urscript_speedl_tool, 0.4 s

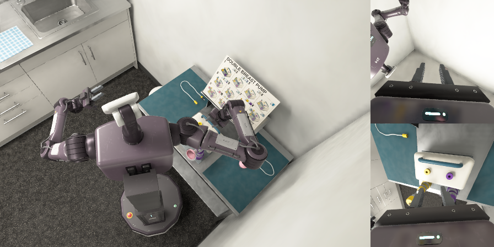R 245 1314 655, -32 94 14, 73 34 -60, 43. L -379 1177 759, 80 -58 17, -21 0 98, 37. Base. Camera 1553, 6 90 44, 100 -7 0

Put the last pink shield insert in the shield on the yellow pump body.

speedl(in_tool([0.029, 0.236, -0.014, -0.20, 0.11, 1.05]), a=5) # right
rq_move(156) # right
speedl(in_tool([0.000, 0.000, 0.000, 0.00, 0.00, 0.00]), a=5) # left
rq_move(170) # left
set_base([0.000, 0.000, 0.000])
